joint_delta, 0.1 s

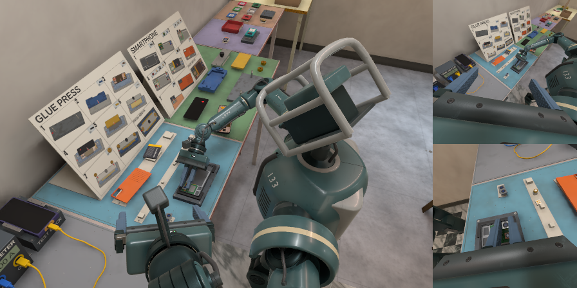R joints 73 61 -99 107 -49 35 -74, 421 -117 45, 6 82 -57, 100 -7 1, 15. L joints 57 96 1 108 -36 86 -25, 293 314 492, 47 -72 -50, -87 -48 -12, 110. Torso joints 487. Base. Camera 138 585 932, 18 -72 -67, -96 -27 4

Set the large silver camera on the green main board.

R497500501497502501495498 B500500500
